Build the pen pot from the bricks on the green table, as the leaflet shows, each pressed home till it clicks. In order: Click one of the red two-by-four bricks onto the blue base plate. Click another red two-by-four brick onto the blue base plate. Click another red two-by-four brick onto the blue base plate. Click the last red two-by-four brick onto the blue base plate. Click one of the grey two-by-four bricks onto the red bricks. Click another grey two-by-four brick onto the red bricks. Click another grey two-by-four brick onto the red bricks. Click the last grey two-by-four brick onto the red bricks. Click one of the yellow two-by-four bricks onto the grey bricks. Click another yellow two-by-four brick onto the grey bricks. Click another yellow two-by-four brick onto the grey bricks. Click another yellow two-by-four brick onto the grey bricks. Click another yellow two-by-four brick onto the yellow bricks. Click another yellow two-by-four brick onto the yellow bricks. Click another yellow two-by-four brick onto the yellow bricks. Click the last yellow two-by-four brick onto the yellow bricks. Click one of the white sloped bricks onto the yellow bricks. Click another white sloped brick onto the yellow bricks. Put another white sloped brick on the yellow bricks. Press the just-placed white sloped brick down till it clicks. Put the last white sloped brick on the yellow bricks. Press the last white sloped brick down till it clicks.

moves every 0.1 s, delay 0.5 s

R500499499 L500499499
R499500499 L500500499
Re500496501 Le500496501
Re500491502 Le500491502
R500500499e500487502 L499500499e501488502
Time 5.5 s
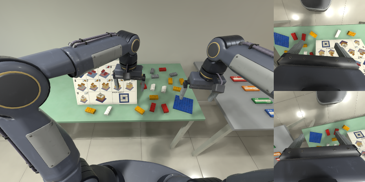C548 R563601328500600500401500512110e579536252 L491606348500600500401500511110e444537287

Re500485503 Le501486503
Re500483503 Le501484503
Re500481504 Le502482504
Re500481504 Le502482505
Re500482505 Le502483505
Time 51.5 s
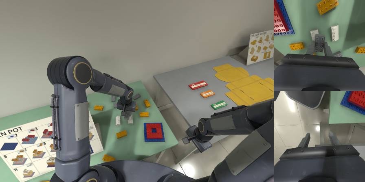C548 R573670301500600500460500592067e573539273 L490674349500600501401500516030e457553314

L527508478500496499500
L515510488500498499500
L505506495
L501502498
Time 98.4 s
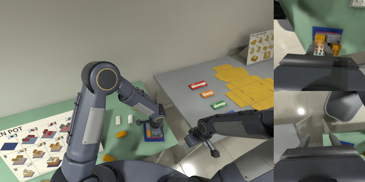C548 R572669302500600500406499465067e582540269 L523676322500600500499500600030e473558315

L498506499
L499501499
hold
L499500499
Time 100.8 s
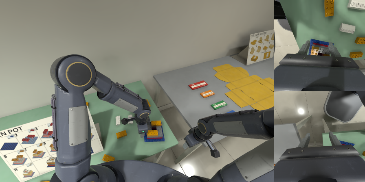C548 R572669302500600500406499465067e582540269 L499671324500600500480500598066e452549310

L497508499
hold
hold
hold
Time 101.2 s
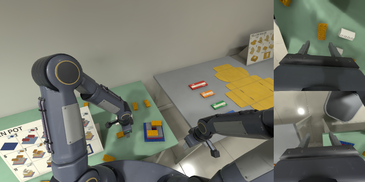C548 R572669302500600500406499465067e582540269 L480679326500600500465500594066e447551312

hold
hold
L499500500
hold
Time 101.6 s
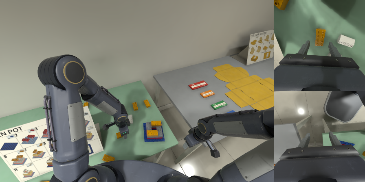C548 R572669302500600500406499465067e582540269 L478682326500600500464500593066e449552314

L499500499
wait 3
L499509499500500500460
L498518499500501500460
L498514500500501500460
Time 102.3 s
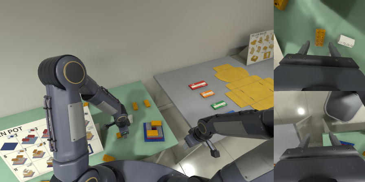C548 R572669302500600500406499465067e582540269 L478683326500600500464500593066e449552314

hold
hold
L500499499501500500460
L500499499500500500460
L500498499500500500469
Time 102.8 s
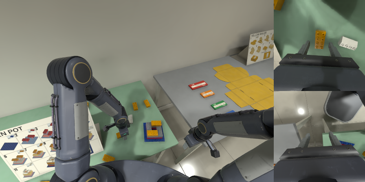C548 R572669302500600499406499465067e582540269 L478688326500600500465500594066e452556317

L500490499
L504479499500498500500
L517467501500489500500
L532462502500480500500
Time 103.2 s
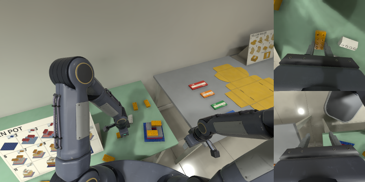C548 R572669302500600500406499465067e582540269 L478688326500600500465500594031e452555317

L545468502500473500500
L553477502500468500500
L556485502500466500500
L556488502500466499500
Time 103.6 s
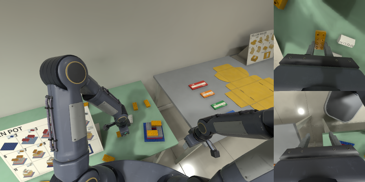C548 R572669302500600500406500465067e582540269 L481679326500600500458500591030e449551312

L554490503500466499500
L554492503500466499500
L550497502500469500500e537511497
L544503502500473500500
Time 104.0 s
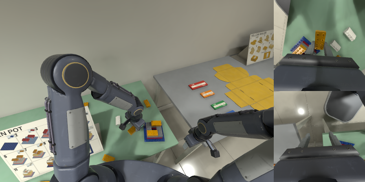C548 R572669302500600500406500465067e582540269 L503668327499600500422499563030e461547306

L530509502501481499500
L514511501501490499500
L504507500
hold
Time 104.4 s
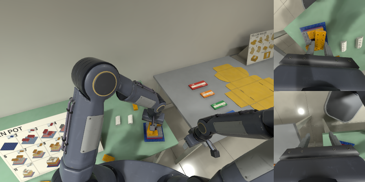C548 R572669302500600500406500465067e582540269 L526665329499600500402499518030e477550304

L499500499
hold
hold
L499503499500499500500
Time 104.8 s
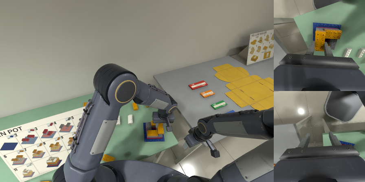C548 R572669302500600500406499465067e582540268 L535669329500600500400500499030e486554304

L500507498500498500500
L500509498
L499509499
L498508500
L497507501
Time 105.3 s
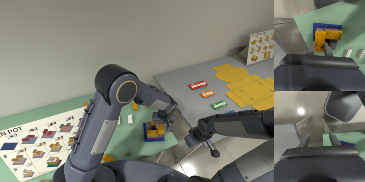C548 R572669302500600500406499465067e582540269 L535670329500600500400500499030e486555304

L497506501
L498506500
L498507499
L498509498501500500500
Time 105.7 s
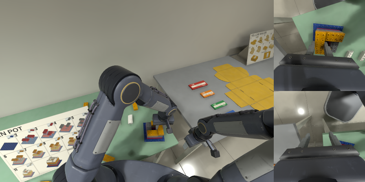C548 R572669302500600500406499465067e582540269 L535674329500600500400500498030e488557305

L497512496502500500500
L497513495502500500500
L497513494502500500500
L496514493502500501500
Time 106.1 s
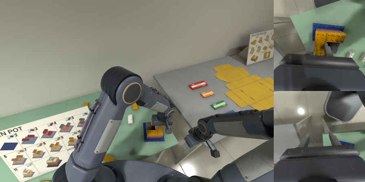C548 R572669302500600500406499465067e582540269 L535676329500600500400500498030e489558306

L496514493501500501500
L496513493500500501500
L497507496
L498502499497499501500
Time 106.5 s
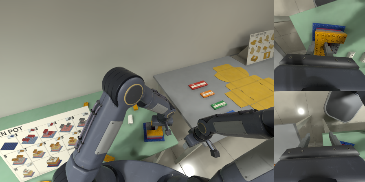C548 R572669302500600500406499465067e582540269 L535677329501600504400501498030e491557304

L498501499
L498500499
hold
hold
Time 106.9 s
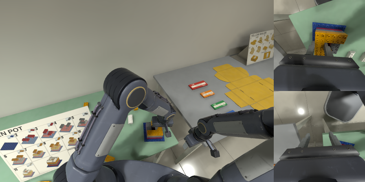C548 R572669302500600500406499465067e582540269 L535677329501600507400501498030e491556302

L499500499499500500536
hold
hold
L499499499
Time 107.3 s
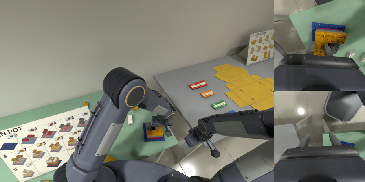C548 R572669302500600500406499465067e582540268 L534677329500600505400501497030e491557303

L499497499
L499494499
L499488498499500500500
L497482501498500500500
L486482516498498500500
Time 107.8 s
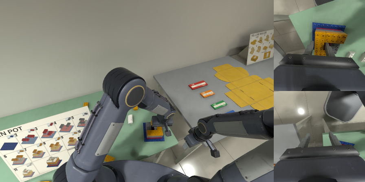C548 R572669302500600500406499465067e582540268 L534677329500600505400500497053e491557303

L473486532499496500500
L465495542499495500500
L462504544499495500500
L462508546500495500500
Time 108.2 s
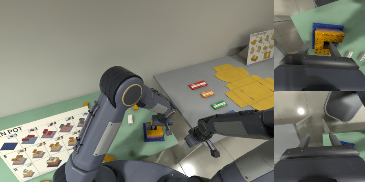C548 R572669302500600500406499465067e582540269 L534672329500600503400500497066e488555303

L462508546500495500500
L462508545500495500500
L462510544500495500500
L468516538500496500500
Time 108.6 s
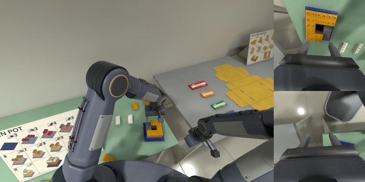C548 R572669302500600500406499465067e582540268 L521669346500600501400500491066e477555311

L473520532500497500500
L483519519500498500500
L492515508
L498508501
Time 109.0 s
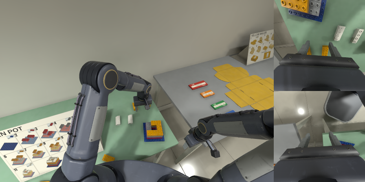C548 R572669302500600500406499465067e582540268 L505674366500600500401500483066e469562320

hold
hold
hold
L500509499500500500460
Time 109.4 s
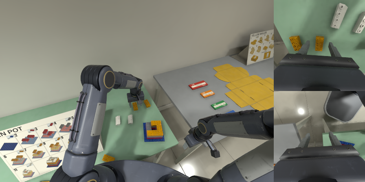C548 R572669302500600500406499465067e582540268 L497682376500600500402500480066e466570327

L499518499500501500460
L499514499500501500460
hold
L500499499500500500460
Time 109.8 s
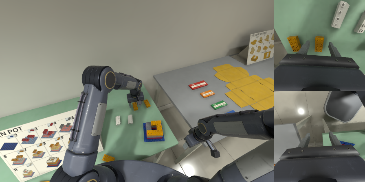C548 R572669302500600500406499465067e582540268 L497682376500600500402500480066e466570327

L499499499500500500462
hold
L500497499
L500488498
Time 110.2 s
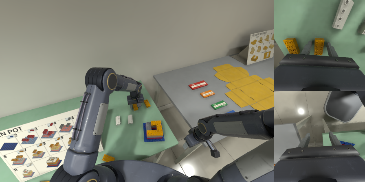C548 R572669302500600500406499465067e582540268 L497688376500600500402500481038e467573329

L502477495
L508466483500502500500
L515460468500504500500e497467476
L521465455500505500500
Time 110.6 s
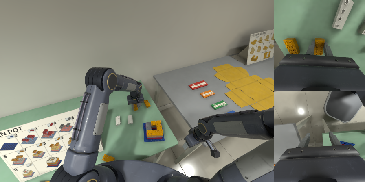C548 R572669302500600500406499465067e582540268 L497687376500600500402500481030e467573329

L524475447500505500500
L527483443499506500500
L527487442499507500500
L526493445500506500500
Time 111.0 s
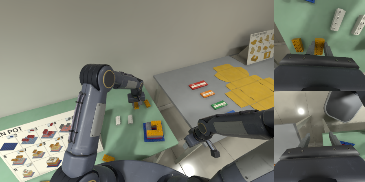C548 R572669302500600499406499465067e582540268 L501674368500600500401500484030e466563321

L522500452500505500500
L514508467499504500500
L506512484
L502508495
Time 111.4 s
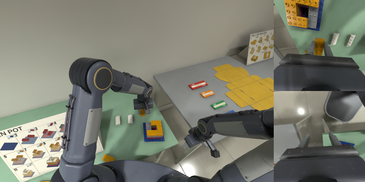C548 R572669302500600499406499465067e582540268 L512666345500600500400500493030e470551309

L500503498
L499500499
hold
hold
